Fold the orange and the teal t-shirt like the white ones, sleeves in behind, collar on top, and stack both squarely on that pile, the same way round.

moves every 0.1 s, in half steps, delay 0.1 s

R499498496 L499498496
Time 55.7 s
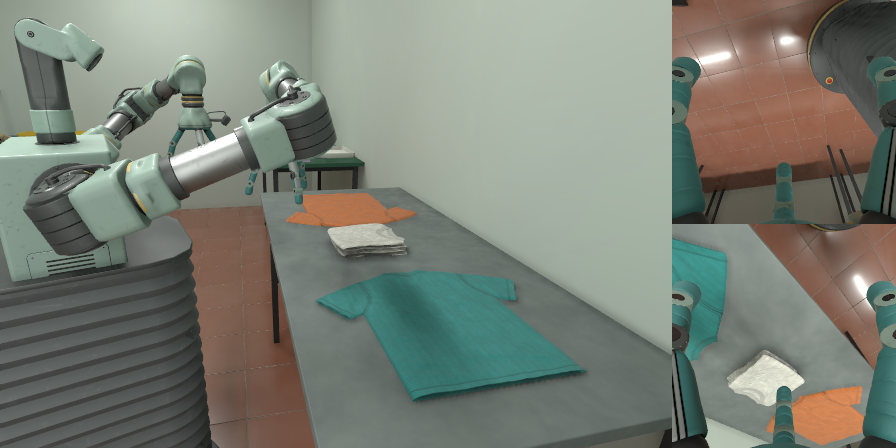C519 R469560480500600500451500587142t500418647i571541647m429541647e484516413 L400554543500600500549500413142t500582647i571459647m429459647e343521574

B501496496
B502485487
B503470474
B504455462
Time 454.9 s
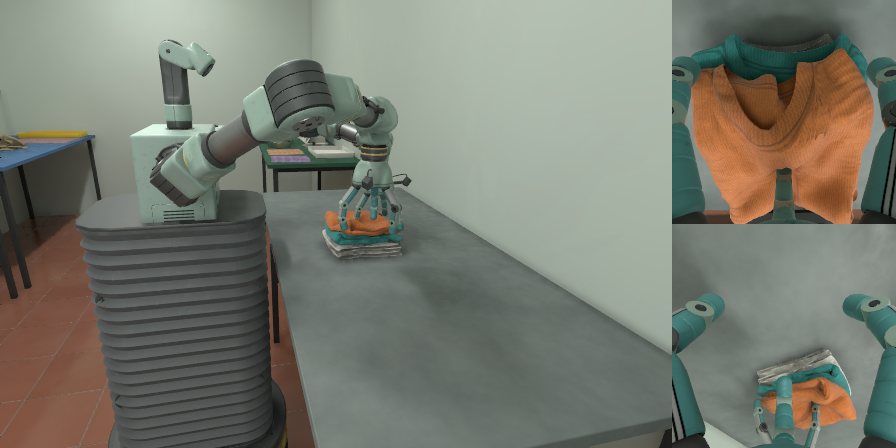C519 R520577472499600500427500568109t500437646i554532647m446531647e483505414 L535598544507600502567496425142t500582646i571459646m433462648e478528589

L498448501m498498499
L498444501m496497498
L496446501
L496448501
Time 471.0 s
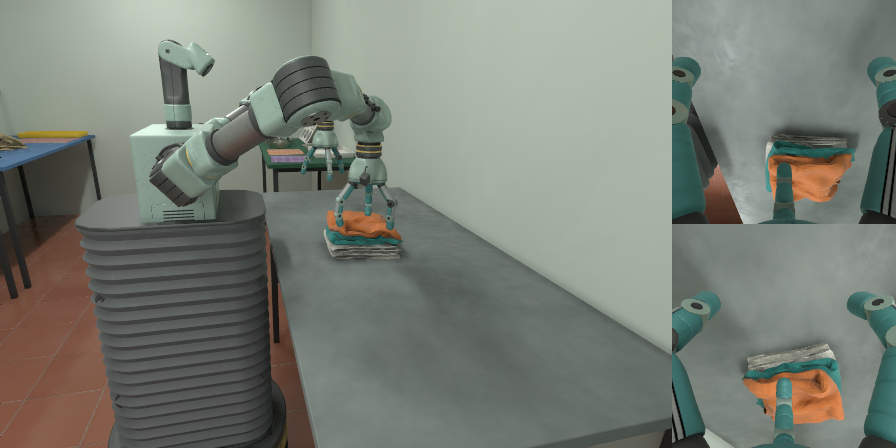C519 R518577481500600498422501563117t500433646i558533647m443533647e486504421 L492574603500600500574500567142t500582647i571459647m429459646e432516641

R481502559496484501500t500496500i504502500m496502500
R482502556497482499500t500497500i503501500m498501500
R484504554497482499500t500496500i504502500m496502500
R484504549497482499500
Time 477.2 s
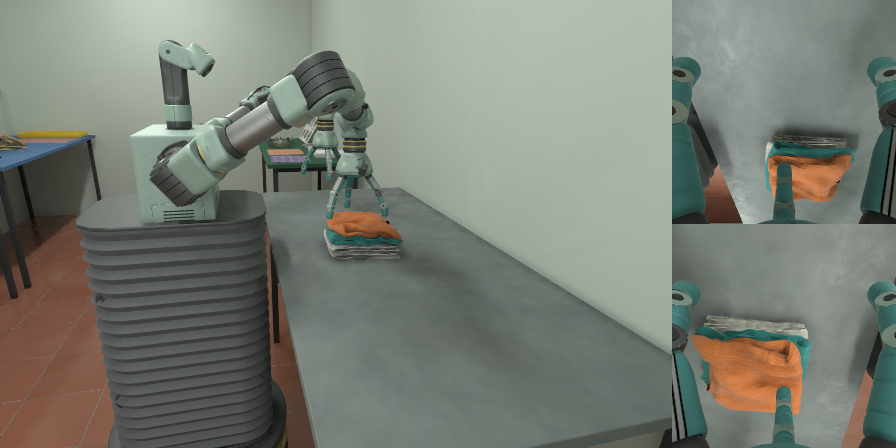C519 R512577501502600492406504534142t500418646i571541646m429541647e491500440 L492574603500600500574500567142t500582647i571459647m429459646e432516641

R501490464
R502490460502508499500
R503490457502506499500
R504490453504508501500
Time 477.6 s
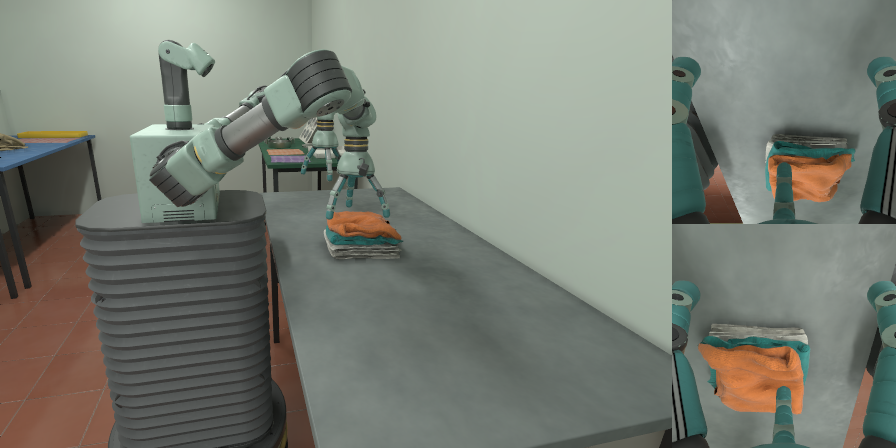C519 R513576495501600494407503537142t500418646i571541646m429541647e490501434 L492574603500600500574500567142t500582647i571459647m429459646e432516641

R503492451504506501500
R502494447504506501500
R504494446504506501500e482504456
R503494444504506501500
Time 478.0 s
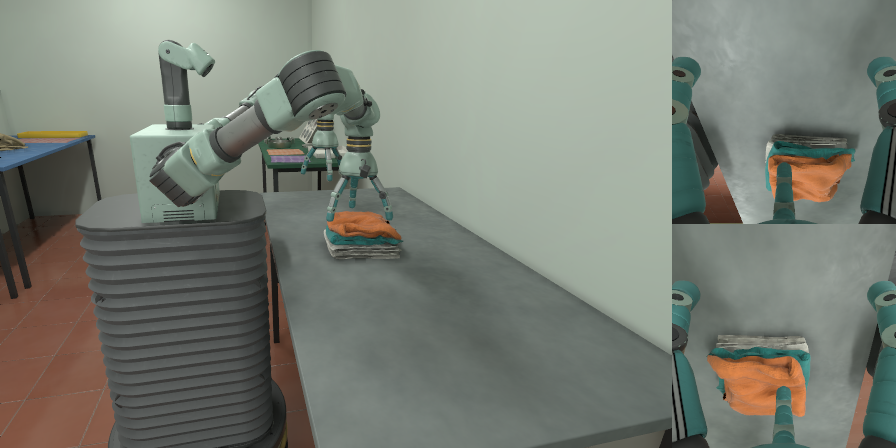C519 R513575487501600497409502541142t500418646i571541646m429541647e487502425 L492574603500600500574500567142t500582647i571459647m429459646e432516641

R504494442504508501500
R503496438
R504496440503508501500
R502498455502504499500
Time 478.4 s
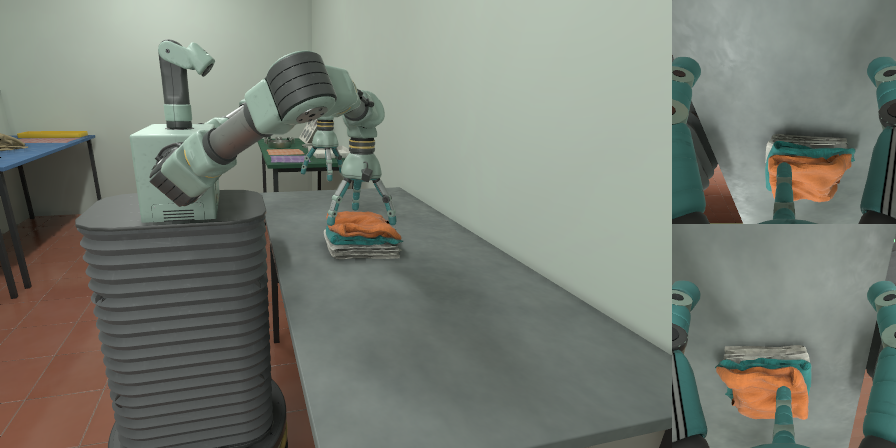C519 R514574478500600499411500545142t500418646i571541646m429541647e483503417 L492574603500600500574500567142t500582647i571459647m429459646e432516641

hold
hold
hold
hold
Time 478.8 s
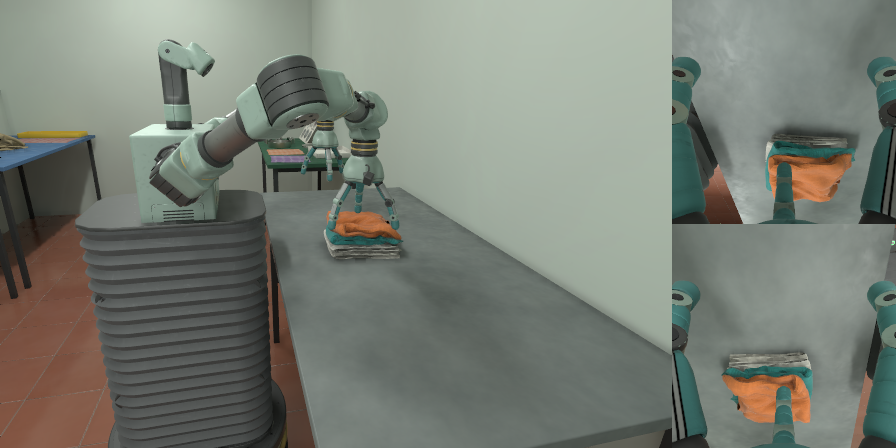C519 R515574472500600500411500546142t500418646i571541646m429541647e480504412 L492574603500600500574500567142t500582647i571459647m429459646e432516641

hold
hold
hold
hold
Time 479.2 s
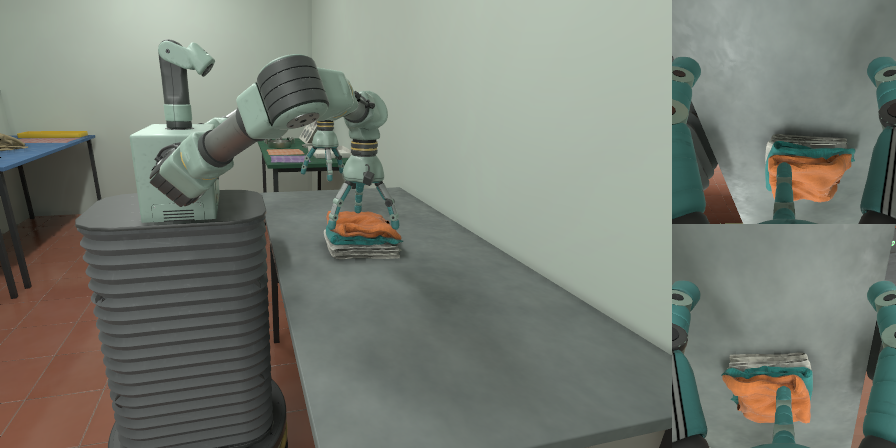C519 R515574473500600500411500546142t500418646i571541646m429541647e480504412 L492574603500600500574500567142t500582647i571459647m429459646e432516641

hold
hold
hold
hold
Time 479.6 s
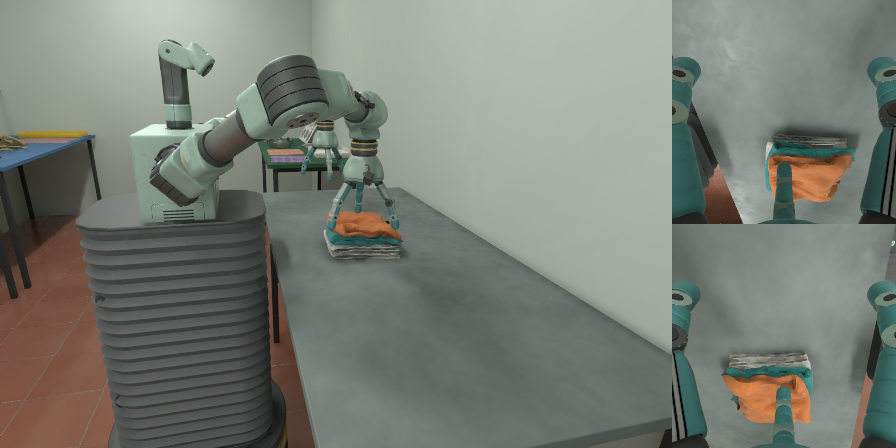C519 R515574473500600500411500546142t500418646i571541646m429541647e480504412 L492574603500600500574500567142t500582647i571459647m429459646e432516641

done
